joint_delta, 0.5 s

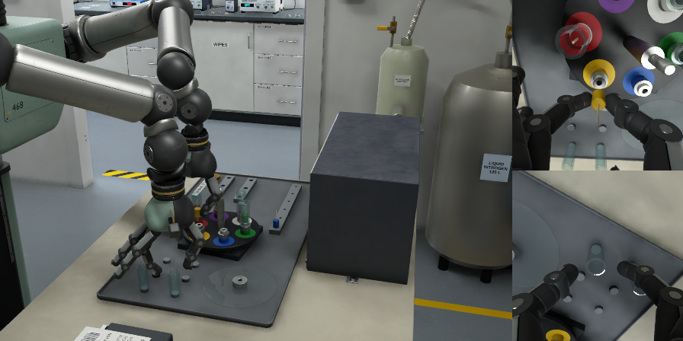R joints 114 29 -128 90 -64 20 -68, 587 -225 79, 0 0 -100, -81 -59 0, 40, tips 0 -29 145, 23 102 129, 0 28 147, -23 102 129. L joints 110 -1 -115 78 -69 25 -8, 558 -39 103, 0 0 -100, 100 5 0, 10, tips 0 15 144, 23 -78 145, 0 -12 145, -23 -77 145. Torso joints 725. Base. Camera 1036 -1080 670, -29 88 -38, 95 31 0

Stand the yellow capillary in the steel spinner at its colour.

R499497502498499501502501t500500500i500500500m500500500r500500500 L501504499503500499498490t500492497i500500500m500512495r500500500 B500500500
